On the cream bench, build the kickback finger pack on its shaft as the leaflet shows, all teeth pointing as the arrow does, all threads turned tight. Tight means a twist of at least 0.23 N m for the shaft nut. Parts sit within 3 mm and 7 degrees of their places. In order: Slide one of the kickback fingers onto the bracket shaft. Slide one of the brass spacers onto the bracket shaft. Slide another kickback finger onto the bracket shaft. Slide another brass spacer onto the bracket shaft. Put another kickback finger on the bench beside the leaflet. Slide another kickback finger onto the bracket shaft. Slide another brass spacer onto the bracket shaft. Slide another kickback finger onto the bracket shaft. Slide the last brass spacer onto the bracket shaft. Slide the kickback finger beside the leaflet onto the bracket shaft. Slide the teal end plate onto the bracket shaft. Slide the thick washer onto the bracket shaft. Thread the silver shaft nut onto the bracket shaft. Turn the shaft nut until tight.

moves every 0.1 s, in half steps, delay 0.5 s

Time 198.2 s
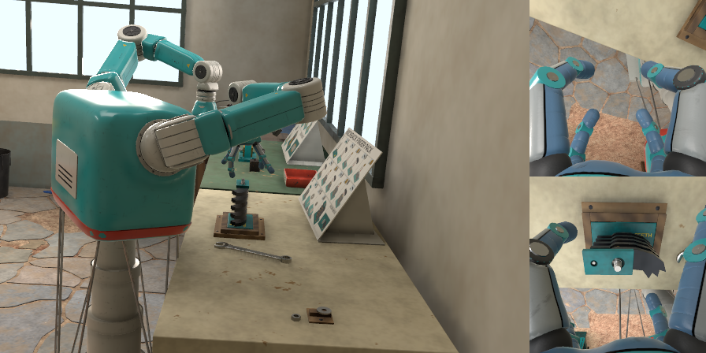C513 R494596656510599501434508425096t500445623i593500612m500554624r406500611e526537589 L456587706499600500592500462064t500539623i538500623m500461623r461500623e392518738

R555510403498490502500t500507496m500489492
R551510403500490502500t500509493m500496496
R547510401500490502500t500511491m500497499e487504387
R543512399498490502500t500512492m500498500e477500388
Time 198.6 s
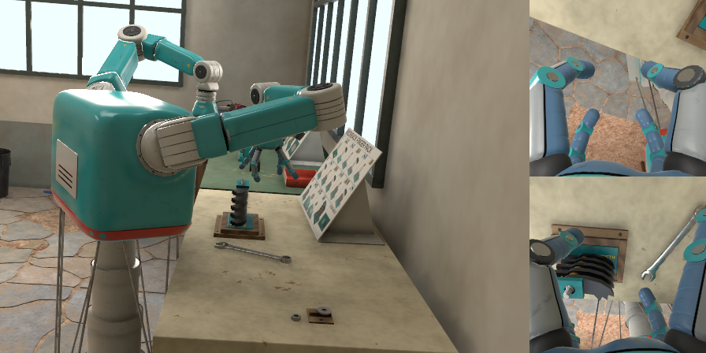C513 R509596637509600501440506420075t500452623i593500612m500540620r406500611e534539567 L456587706499600499592501462064t500539623i538500623m500461623r461500623e392518738

R541514398498492502500t500507498i503500497m500495498r498500498
R537514396498492502500t500495503m500499500
R533514396498490502500t500497500
R529516396498490502500t500501497
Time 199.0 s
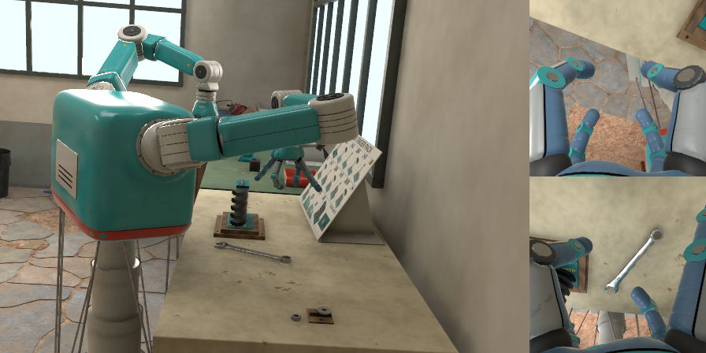C513 R521599616507600501446505416052t500463618i593500612m500529611r406500611e534542542 L456587706499600499592501462064t500539623i538500623m500461623r461500623e392518738

R527516394498490502500t500505496
R525518393500490502500t500505498i504500496
R519520393500490502500t500502499i503500497m500494498r498500498
R515522393498490502500t500502500i502500498m500501500r497500497
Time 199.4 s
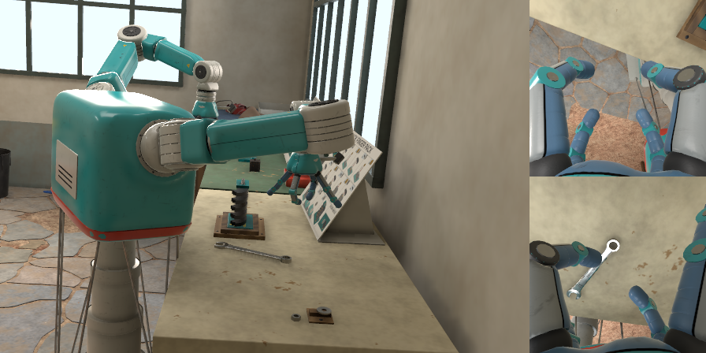C513 R530602594505600501452503413044t500468615i592500612m500526611r407500611e526542518 L456587706499600500592501462064t500539623i538500623m500461623r461500623e392518738

R511522393498490502500m500501500
R509526392500490502500i502500498
R505528394500490502500
R501532400498490502500
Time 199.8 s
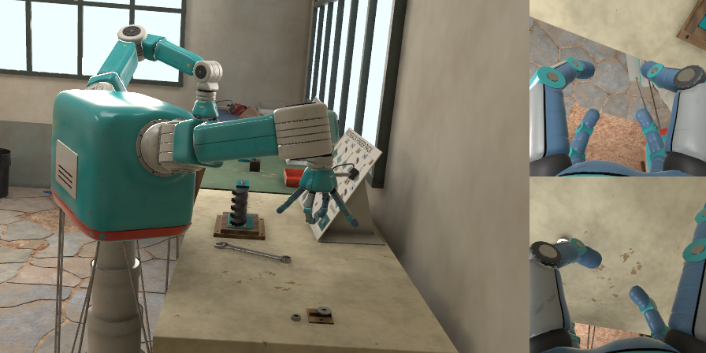C513 R536607572503600501458502409041t500472611i592500612m500526611r407500611e511541500 L456587706499600500592501462064t500539623i538500623m500461623r461500623e392518738

R496538408498492502500
R495542426500494500500e467494488
R495542448500494500500e483502491
R498532472
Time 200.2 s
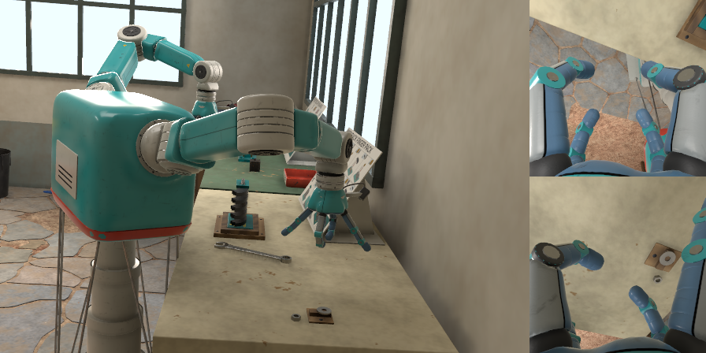C513 R539612548501600501465501406039t500474612i590500613m500526611r407500611e496537490 L456587706499600500592501462064t500539623i538500623m500461623r461500623e392518738

R499514490
hold
hold
hold
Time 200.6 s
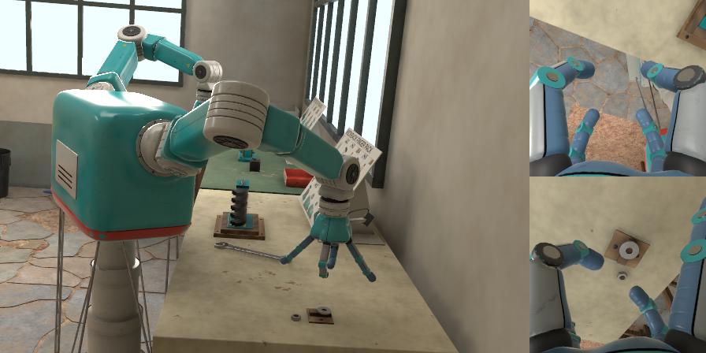C513 R538621531500600500470500405040t500474612i590500614m500526611r407500611e488535487 L456587706499600500592501462064t500539623i538500623m500461623r461500623e392518738

R500518500
R500538500
R500546498
R500544498
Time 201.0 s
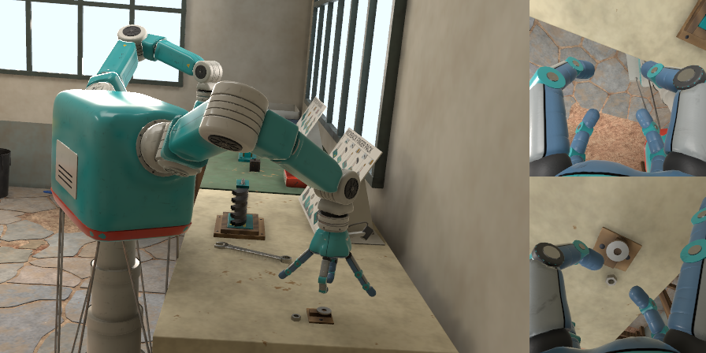C513 R538624528500600500472500404040t500474612i590500614m500526611r407500611e488536487 L456587706499600500592501462064t500539623i538500623m500461623r461500623e392518738

R500536500
R500526500500500500500
R500514500
hold
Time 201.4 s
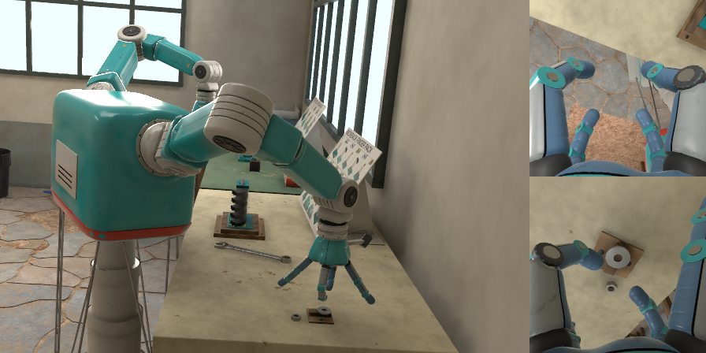C513 R538631528500600500472500404040t500474612i590500614m500526611r407500611e492537488 L456587706499600500592501462064t500539623i538500623m500461623r461500623e392518738

hold
hold
Rt500506500i506500495m500496501
hold
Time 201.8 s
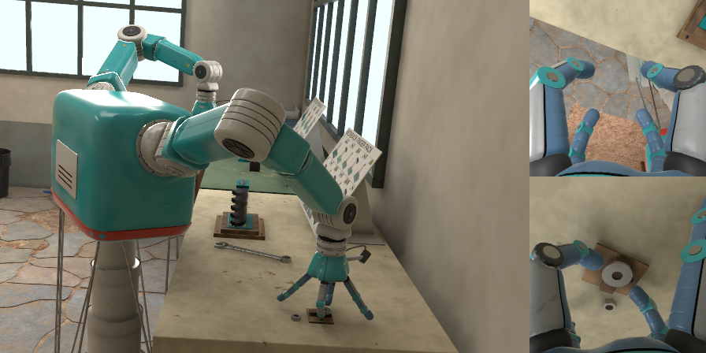C513 R538638528500600500471500404040t500474612i590500614m500526611r407500611e495539489 L456587706499600500592501462064t500539623i538500623m500461623r461500623e392518738

Rm500495500
Rt500503500m500494500
Rt500503500i502500498m500494500
Rt500503500m500495500
Rt500504500m500494500
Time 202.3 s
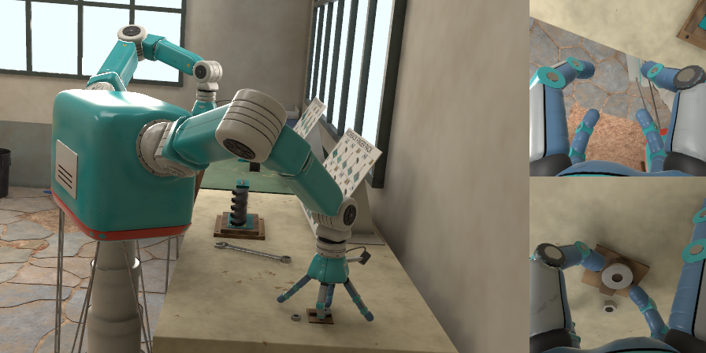C513 R538638528500600500471500404033t500478612i593500611m500524612r407500611e495539489 L456587706499600500592501462064t500539623i538500623m500461623r461500623e392518738

Rt500500498i501500499m500497498r497500497
Rt500502497i499500501m500495496r499500499
Ri497500502r501500501
Rt500504499i496500503m500495498r502500502
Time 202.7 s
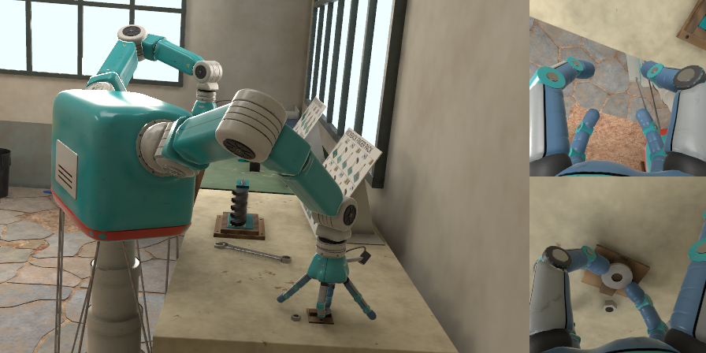C513 R538638528500600500471500404024t500481612i595500610m500519612r407500611e495539489 L456587706499600500592501462064t500539623i538500623m500461623r461500623e392518738

R498498498
Rt500503499i495500504r502500501
Ri494500504r502500501
hold
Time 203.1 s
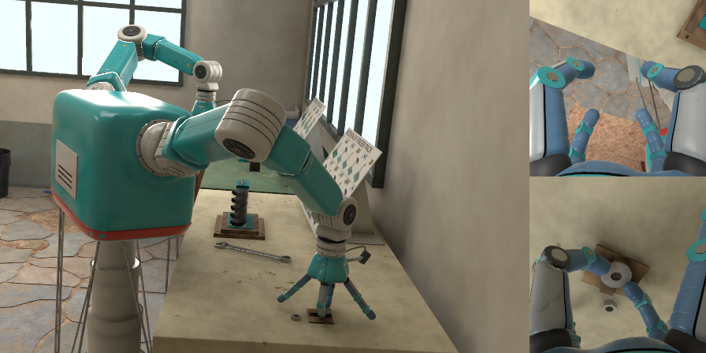C513 R538638528500600500471500404023t500481611i592500612m500517611r409500613e495539489 L456587706499600500592501462064t500539623i538500623m500461623r461500623e392518738

R498490500i498500501r504500503
R498474500i497500501r505500503
R501456510500498500500
R502446528500494500500
R502444554500488500500
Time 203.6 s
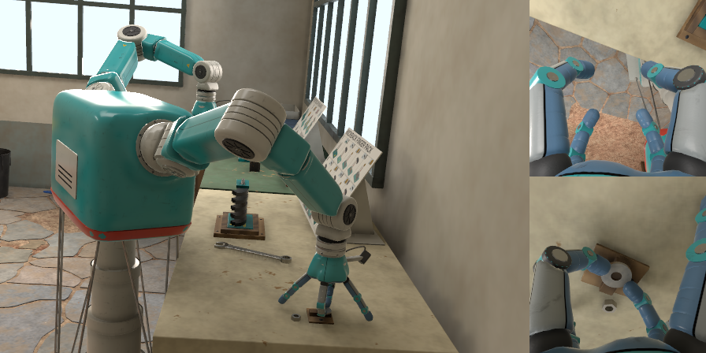C513 R538638528500600500471500404023t500481611i587500616m500517611r411500614e495539489 L456587706499600500592501462064t500539623i538500623m500461623r461500623e392518738

R501450580500482500500
R498454596500476500500
R493458602500474500500
R489462602500474500500
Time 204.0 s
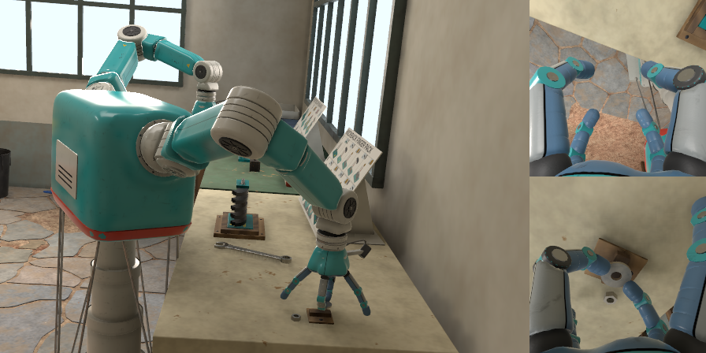C513 R538631530500600500472500404023t500481611i583500618m500517612r416500617e493537489 L456587706499600500592501462064t500539623i538500623m500461623r461500623e392518738

R487464603502474500500
R481464603502474500500
R477466601500476500500e566508561
R475466601500476500500
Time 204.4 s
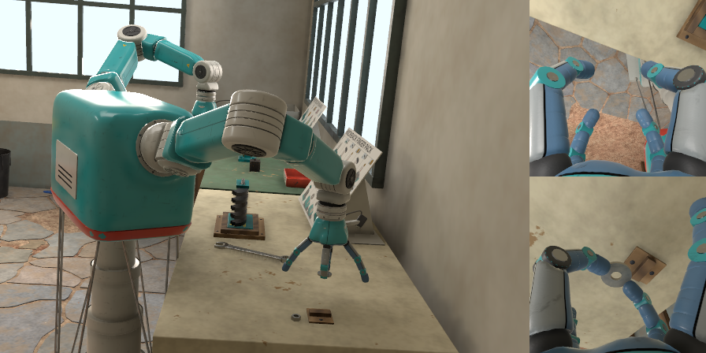C513 R538621547500600500487500401023t500481611i583500618m500517611r416500618e501540493 L456587706499600500592501462064t500539623i538500623m500461623r461500623e392518738

R473466600502474500500
R467468598502474502500
R463468598500474500500
R459470598500474500500
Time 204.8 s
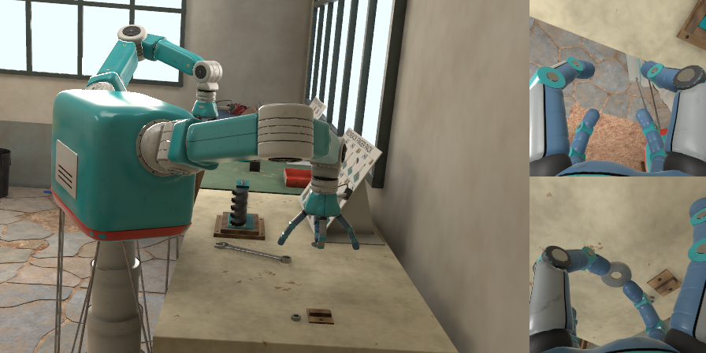C513 R535614570500600500507500400023t500481611i583500618m500517611r416500618e515543503 L456587706499600500592501462064t500539623i538500623m500461623r461500623e392518738

R457470597502474500500e538492599
R454472593502474500500e529490600
R450472593502474500500e521488606
R448474593500474500500
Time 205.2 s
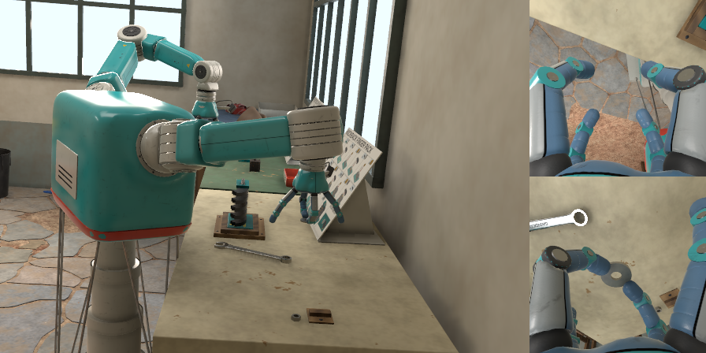C513 R528607591500600500525500403023t500481611i583500618m500517611r416500618e528544521 L456587706499600500592501462064t500539623i538500623m500461623r461500623e392518738

R446476591500474500500
R440476588502474500500
R436478586502474500500
R434482584502474500500
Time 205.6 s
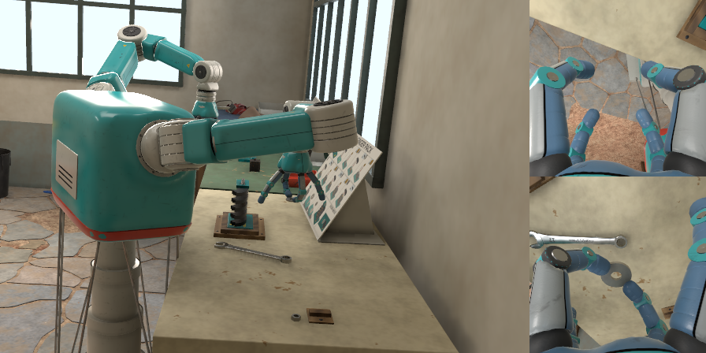C513 R519601612500600501544501410023t500481611i583500618m500517611r416500618e535542543 L456587706499600500592501462064t500539623i538500623m500461623r461500623e392518738

R430486584502474498500
R429492577502476498500
R429498569500478500500
R440510554500484500500
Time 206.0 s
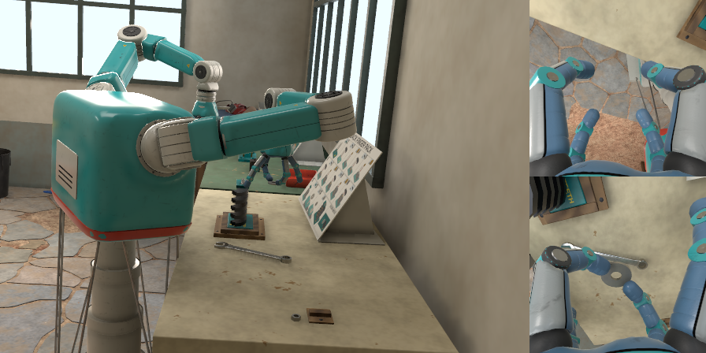C513 R507597632499600501560501420023t500481611i583500618m500517611r416500618e535540567 L456587706499600500592501462064t500539623i538500623m500461623r461500623e392518738

R457524537502490500500
R475524520502494500500e486508529
R489512507
hold
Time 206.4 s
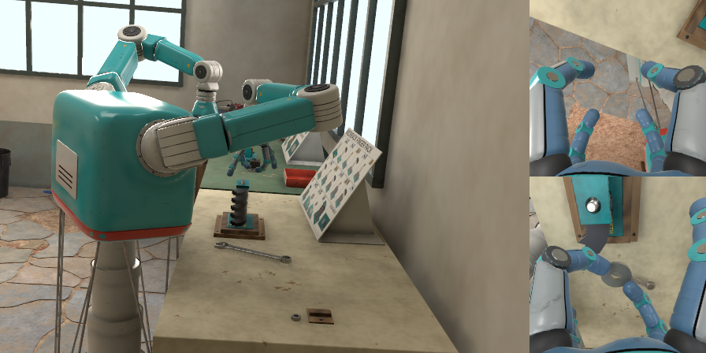C513 R492595649500600501574501433023t500481611i583500618m500517612r416500618e528540588 L456587706499600500592501462064t500539623i538500623m500461623r461500623e392518738

hold
hold
hold
R516502507498498500500
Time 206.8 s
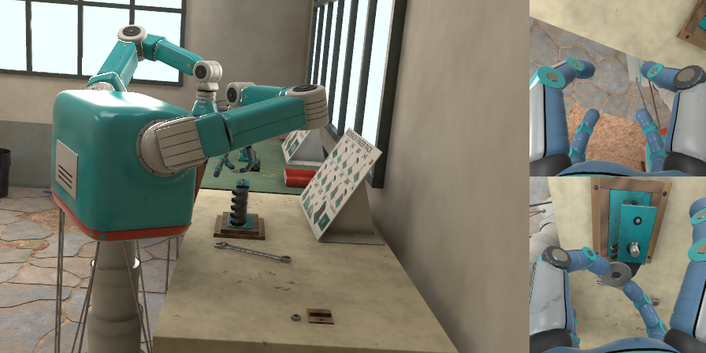C513 R484599656500600501579501439023t500481611i583500618m500517612r416500618e525541595 L456587706499600500592501462064t500539623i538500623m500461623r461500623e392518738

R529508514
R527512512498498500500
R516512507498498500500
R506510502
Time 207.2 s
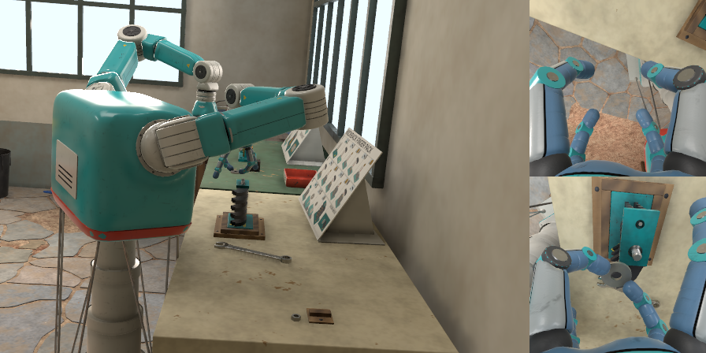C513 R484599656500600501579501438023t500481611i583500618m500517612r416500618e525541595 L456587706499600500592501462064t500539623i538500623m500461623r461500623e392518738

R500506500
hold
hold
R498498498
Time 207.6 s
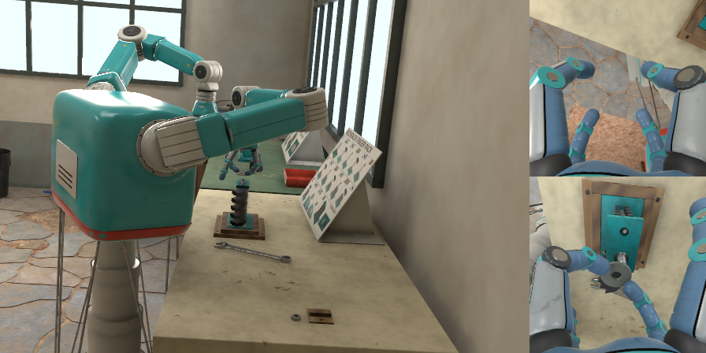C513 R489602659500600500580500440023t500481611i583500618m500517612r416500618e525544595 L456587706499600500592501462064t500539623i538500623m500461623r461500623e392518738

hold
R498500500
R498500500
R498502500
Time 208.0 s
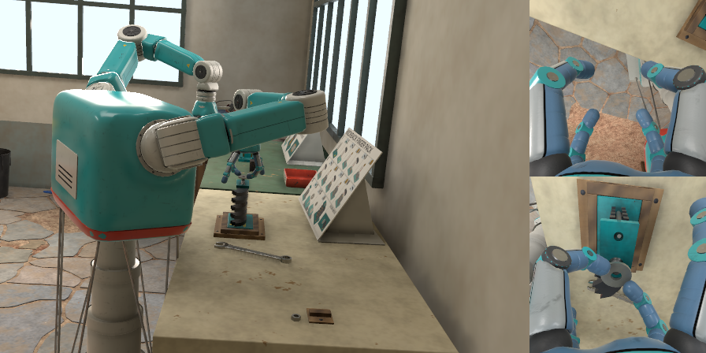C513 R489603659500600499580500440023t500481611i583500618m500517612r416500618e525544595 L456587706499600500592501462064t500539623i538500623m500461623r461500623e392518738

R500502498
R500502498
R498502500
hold
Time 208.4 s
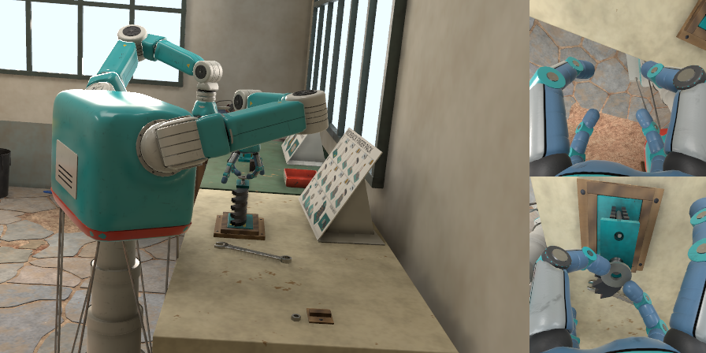C513 R489604659500600500580500440023t500481611i583500618m500517612r416500618e525545596 L456587706499600500592501462064t500539623i538500623m500461623r461500623e392518738

hold
hold
hold
hold
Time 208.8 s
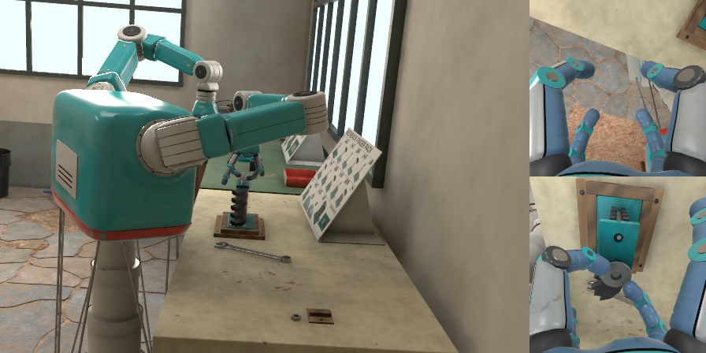C513 R489604659500600500580500440023t500481611i583500618m500517611r416500618e525545596 L456587706499600500592501462064t500539623i538500623m500461623r461500623e392518738

R498498498
hold
hold
R498500498
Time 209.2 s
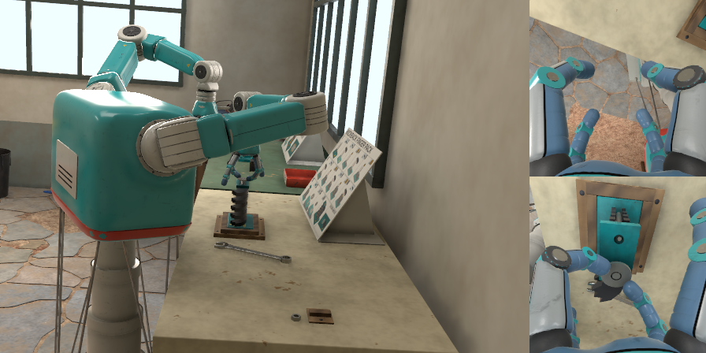C513 R489605659500600500580500440023t500481611i583500618m500517612r416500618e525545596 L456587706499600500592501462064t500539623i538500623m500461623r461500623e392518738

R498502498
R498504498
R498506498
R498506498
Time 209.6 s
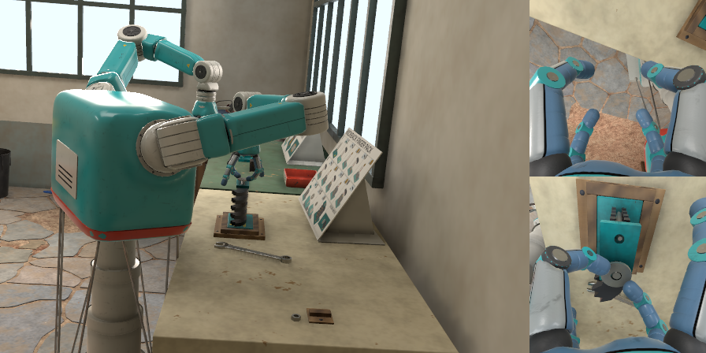C513 R489605659500600500580500440023t500481611i583500618m500517612r416500618e525545596 L456587706499600500592501462064t500539623i538500623m500461623r461500623e392518738

R498506498
hold
R498502498
hold
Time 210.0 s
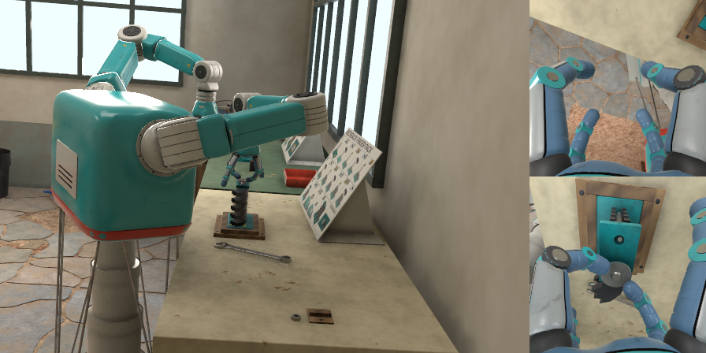C513 R489606659500600500580500440023t500481611i583500618m500517612r416500618e525546596 L456587706499600500592501462064t500539623i538500623m500461623r461500623e392518738

hold
hold
Rt500501499m500497498
Rt500500499m500500501
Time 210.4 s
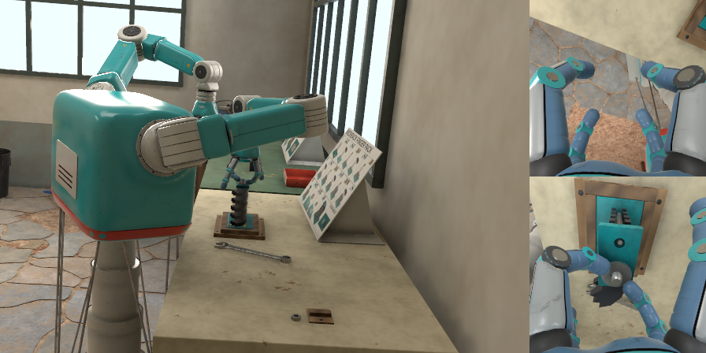C513 R489607659500600500580500440023t500481611i583500618m500517611r416500618e526547596 L456587706499600500592501462064t500539623i538500623m500461623r461500623e392518738

Rt500498500m500502500
Rt500497500m500503500
Rt500495501i502500499m500506500r498500499
Rt500494500i507500496m500509500r493500496
Rt500495500i510500494r491500494
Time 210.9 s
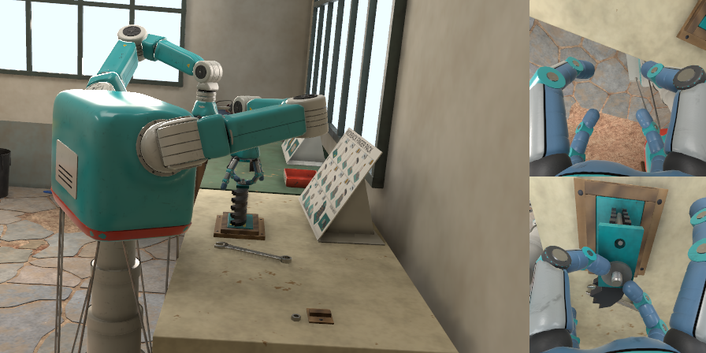C513 R489608658500600500580500440023t500481611i583500618m500517611r416500618e526547596 L456587706499600500592501462064t500539623i538500623m500461623r461500623e392518738

Ri510500493r492500494
Ri507500495
Rr497500497
Ri502500498
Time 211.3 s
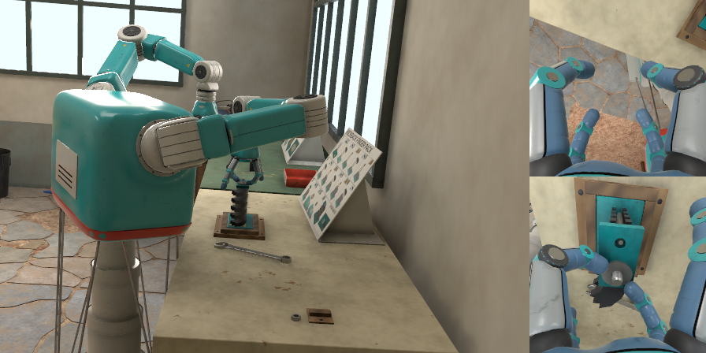C513 R489608658500600500580500440030t500477612i584500617m500521612r415500617e526547596 L456587706499600500592501462064t500539623i538500623m500461623r461500623e392518738

Ri501500499r497500497
Rr498500498
Ri503500497
Ri503500497
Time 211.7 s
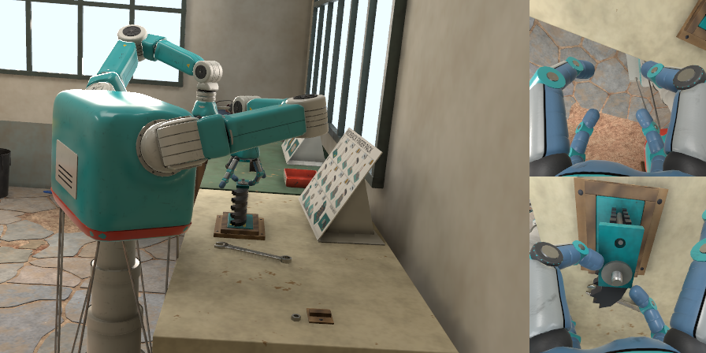C513 R489608658500600500580500440041t500473611i595500610m500527612r408500612e526547596 L456587706499600500592501462064t500539623i538500623m500461623r461500623e392518738

R498488500t500501499i502500498m500498499r494500495
R498472500t500504499i500500499m500495498r495500496
R504452496t500504500i502500498m500496500r494500495
R511438491500502500500t500501500i502500498m500498499r497500497
R532438476500506500500t500502499i501500499m500496498r501500501
R557454454500510500500t500499500i503500497m500499500r499500499
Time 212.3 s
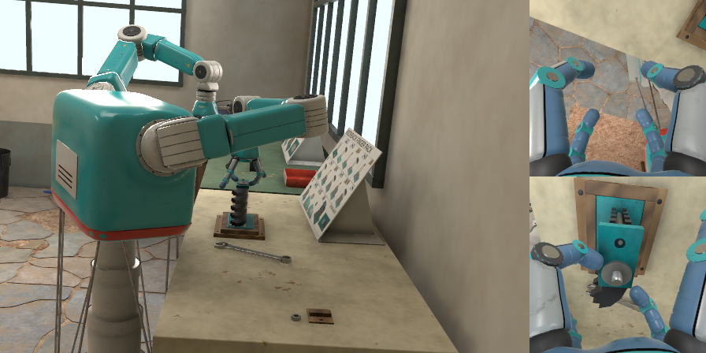C513 R489607658500600500580500440041t500473611i594500610m500527612r410500614e526546596 L456587706499600500592501462064t500539623i538500623m500461623r461500623e392518738

R576470435500514500500t500501499i502500498m500497499r501500501
R579482427500516500500t500501501i504500496m500500502r499500499
R575490423498516500500t500501500i504500497m500499500
R572494419498518500500t500501501m500501501
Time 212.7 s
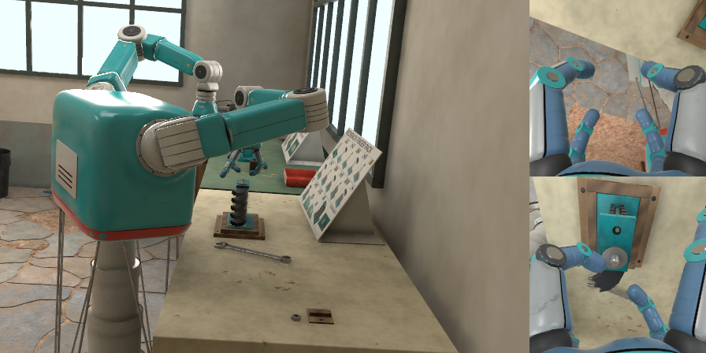C513 R491597657500600500579500439034t500476611i593500611m500523610r405500609e526541592 L456587706499600500592501462064t500539623i538500623m500461623r461500623e392518738

R566498414500518500500e515500399
R562502410500516500500i502500498r498500498e507498398
R556506408500516500500
R551510403498518500500
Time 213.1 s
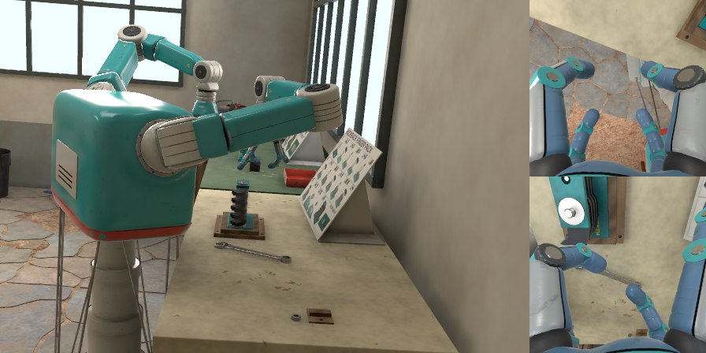C513 R507592644500600500572500431031t500477611i592500612m500521610r405500610e533540573 L456587706499600500592501462064t500539623i538500623m500461623r461500623e392518738

R545512401498518500500
R539516400500516500500
R533520400500516498500
R527522398498518498500
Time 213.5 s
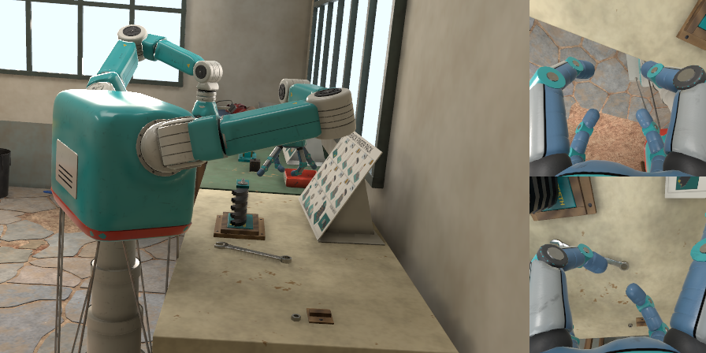C513 R522592625499600500563500422030t500478611i596500609m500522611r405500610e535540551 L456587706499600500592501462064t500539623i538500623m500461623r461500623e392518738

R519524397498518500500
R513528395500516500500
R509530396500516500500
R503532396500516500500
